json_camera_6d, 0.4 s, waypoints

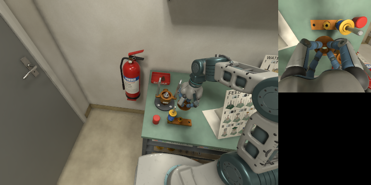R 266 57 725, 0 63 78, -60 -63 50, 26, tips 0 -22 157, 23 0 158, 0 23 158, -23 0 157. Base. Camera 1559, 0 -63 -78
{"arm": {"position": [0.266, 0.057, 0.725], "rotation": [-0.803, 0.466, -0.371, -0.596, -0.626, 0.504], "gripper": 0.026, "thumb": [0.000, -0.022, 0.157], "index": [0.023, 0.000, 0.158], "middle": [0.000, 0.023, 0.158], "ring": [-0.023, 0.000, 0.157]}, "base": [0.000, 0.000, 0.000]}

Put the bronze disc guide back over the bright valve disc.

{"arm": {"position": [0.194, 0.004, 0.681], "rotation": [-0.803, 0.464, -0.374, -0.596, -0.625, 0.504], "gripper": 0.012, "thumb": [0.000, -0.005, 0.148], "index": [-0.004, 0.000, 0.142], "middle": [0.000, -0.005, 0.142], "ring": [0.002, 0.000, 0.144]}, "base": [0.000, 0.000, 0.000]}
